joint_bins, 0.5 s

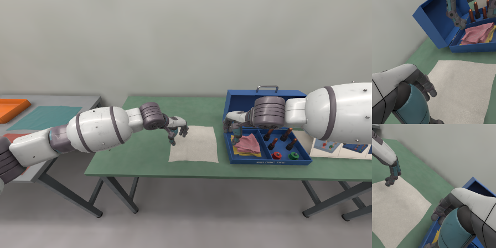R joints 125 61 -119 127 -134 55 -108, 633 -208 153, -1 -1 -100, 98 18 -1, 55, tips 21 20 153, 30 95 155, 6 96 154. L joints 85 44 -79 112 49 -57 34, 680 40 78, 1 -1 -100, -79 62 -1, 55, tips 21 -20 153, 30 -96 155, 6 -96 154. Torso joints 479. Base. Head 0 44. Camera 199 0 645, 72 0 -69, 0 -100 0

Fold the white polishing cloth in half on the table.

111 96 134 109 115 136 156 118 128 128 128 128 128 128 128 128 128 121 122 134 125 100 104 175 117 128 128 128 128 128 128 128 128 128 128 128 128 128 128 128
